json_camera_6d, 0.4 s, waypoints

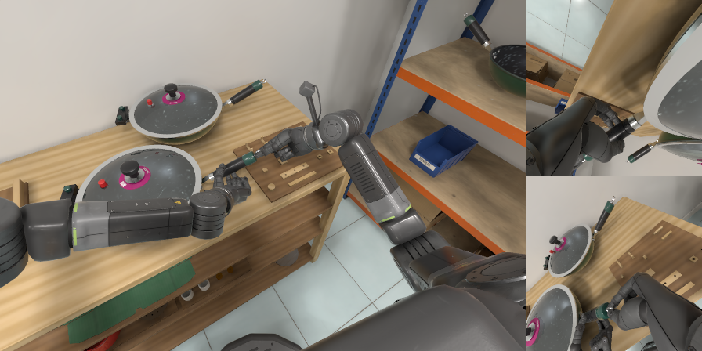R -7 -59 676, -87 44 22, 8 -31 95, 0, tips 13 41 123, 17 50 125, 7 45 64, -10 42 57, -22 41 52. L -98 -9 694, -13 -74 65, -46 -54 -71, 24, tips 15 -27 124, 24 -66 125, 7 -66 125, -10 -43 55, -22 -42 51. Base. Head -22 50. Camera 633, 0 -64 -77
{"right": {"position": [-0.007, -0.059, 0.676], "rotation": [-0.485, -0.842, -0.235, 0.083, -0.312, 0.947], "gripper": 0.000, "thumb": [0.013, 0.041, 0.123], "index": [0.017, 0.050, 0.125], "middle": [0.007, 0.045, 0.064], "ring": [-0.010, 0.042, 0.057], "little": [-0.022, 0.041, 0.052]}, "left": {"position": [-0.098, -0.009, 0.694], "rotation": [-0.878, 0.396, 0.270, -0.460, -0.539, -0.706], "gripper": 0.024, "thumb": [0.015, -0.027, 0.124], "index": [0.024, -0.066, 0.125], "middle": [0.007, -0.066, 0.125], "ring": [-0.010, -0.043, 0.055], "little": [-0.022, -0.042, 0.051]}, "base": [0.000, 0.000, 0.000], "head": [-0.385, 0.871]}

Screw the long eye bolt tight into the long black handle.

{"right": {"position": [-0.010, -0.059, 0.675], "rotation": [-0.249, -0.786, 0.566, 0.421, 0.438, 0.794], "gripper": 0.000, "thumb": [0.016, 0.047, 0.122], "index": [0.018, 0.046, 0.123], "middle": [0.007, 0.045, 0.066], "ring": [-0.010, 0.042, 0.057], "little": [-0.021, 0.041, 0.053]}, "left": {"position": [-0.098, -0.009, 0.695], "rotation": [-0.877, 0.397, 0.272, -0.462, -0.537, -0.706], "gripper": 0.009, "thumb": [0.017, -0.042, 0.120], "index": [0.023, -0.060, 0.124], "middle": [0.006, -0.055, 0.121], "ring": [-0.010, -0.043, 0.056], "little": [-0.021, -0.042, 0.051]}, "base": [0.000, 0.000, 0.000], "head": [-0.385, 0.871]}
